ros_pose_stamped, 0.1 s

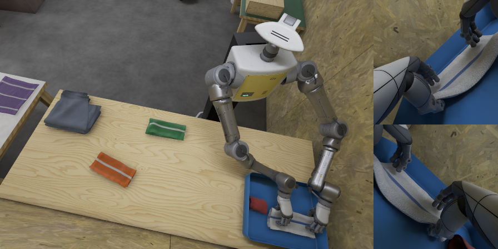R 787 80 39, 36 -13 -92, 92 -11 38, 45, tips 14 20 134, 25 81 135, 6 81 135, -12 82 131. L 847 242 38, 36 -13 -92, -78 50 -38, 45, tips 14 -20 134, 25 -81 135, 6 -81 135, -11 -82 131. Base. Camera 632 -531 1150, -40 13 -90, 16 98 8
right_pose: {position: {x: 0.7872, y: 0.0798, z: 0.0387}, orientation: {x: 0.739, y: 0.645, z: 0.097, w: 0.170}}
right_gripper: {position: 0.0455}
right_thumb: {thumb_x: 0.0135, thumb_y: 0.0198, thumb_z: 0.1340}
right_index: {index_x: 0.0246, index_y: 0.0815, index_z: 0.1351}
right_middle: {middle_x: 0.0062, middle_y: 0.0815, middle_z: 0.1353}
right_ring: {ring_x: -0.0115, ring_y: 0.0820, ring_z: 0.1311}
left_pose: {position: {x: 0.8466, y: 0.2423, z: 0.0384}, orientation: {x: -0.480, y: 0.855, z: -0.147, w: 0.130}}
left_gripper: {position: 0.0451}
left_thumb: {thumb_x: 0.0136, thumb_y: -0.0201, thumb_z: 0.1339}
left_index: {index_x: 0.0250, index_y: -0.0815, index_z: 0.1350}
left_middle: {middle_x: 0.0062, middle_y: -0.0813, middle_z: 0.1351}
left_ring: {ring_x: -0.0114, ring_y: -0.0817, ring_z: 0.1312}
base: {forward: 0.0000, left: 0.0000, turn_left: 0.000}

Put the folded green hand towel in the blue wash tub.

right_pose: {position: {x: 0.7856, y: 0.0806, z: 0.0393}, orientation: {x: 0.739, y: 0.645, z: 0.096, w: 0.170}}
right_gripper: {position: 0.0452}
right_thumb: {thumb_x: 0.0134, thumb_y: 0.0201, thumb_z: 0.1340}
right_index: {index_x: 0.0247, index_y: 0.0821, index_z: 0.1348}
right_middle: {middle_x: 0.0063, middle_y: 0.0821, middle_z: 0.1351}
right_ring: {ring_x: -0.0112, ring_y: 0.0817, ring_z: 0.1314}
left_pose: {position: {x: 0.8439, y: 0.2431, z: 0.0392}, orientation: {x: -0.481, y: 0.856, z: -0.144, w: 0.127}}
left_gripper: {position: 0.0450}
left_thumb: {thumb_x: 0.0135, thumb_y: -0.0204, thumb_z: 0.1339}
left_index: {index_x: 0.0251, index_y: -0.0817, index_z: 0.1350}
left_middle: {middle_x: 0.0062, middle_y: -0.0811, middle_z: 0.1350}
left_ring: {ring_x: -0.0113, ring_y: -0.0821, ring_z: 0.1317}
